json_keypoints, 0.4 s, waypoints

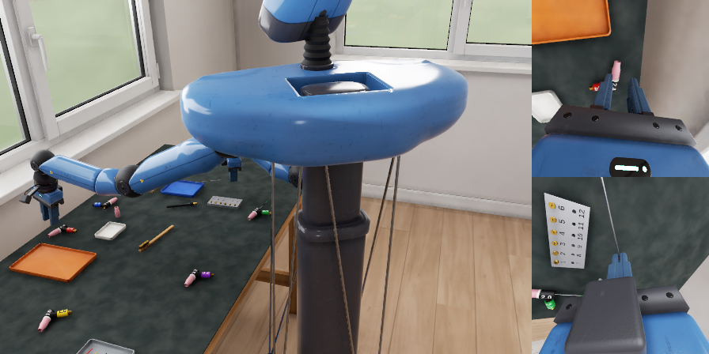R 590 164 70, 29 0 -96, 96 0 29, 1. L 427 800 68, 13 13 -98, 68 71 19, 29. Base. Camera -1102 322 897, 89 -15 -44, -18 -98 -3
{"right": {"points": [554.7, 164.3, 184.3, 579.7, 164.4, 66.5, 600.0, 164.4, 72.7]}, "left": {"points": [411.3, 784.0, 185.4, 443.6, 817.3, 72.1, 410.6, 782.8, 63.0]}, "base": [0.0, 0.0, 0.000]}

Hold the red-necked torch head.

{"right": {"points": [554.2, 163.2, 184.9, 579.9, 163.3, 67.3, 599.0, 163.3, 73.2]}, "left": {"points": [410.5, 783.8, 184.9, 442.8, 817.1, 71.6, 409.8, 782.7, 62.5]}}
